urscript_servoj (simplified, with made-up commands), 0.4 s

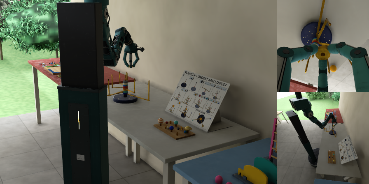R joints -3 28 100 -27 -97 -147, 550 -28 267, -1 -1 -100, -75 66 0, 22, tips 0 -19 150, 17 10 150, -17 10 151. Torso joints 772. Base. Camera -1693 -825 769, 91 30 -28, 32 -95 0
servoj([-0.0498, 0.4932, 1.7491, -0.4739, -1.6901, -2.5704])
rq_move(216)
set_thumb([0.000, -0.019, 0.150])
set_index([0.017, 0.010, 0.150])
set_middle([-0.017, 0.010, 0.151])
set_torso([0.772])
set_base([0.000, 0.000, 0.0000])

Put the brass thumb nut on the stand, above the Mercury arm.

servoj([-0.1386, 0.5725, 1.5377, -0.3886, -1.5162, -2.6171])
rq_move(242)
set_thumb([0.000, 0.008, 0.133])
set_index([-0.015, -0.008, 0.126])
set_middle([0.015, -0.009, 0.126])
set_base([0.000, 0.000, -0.0005])
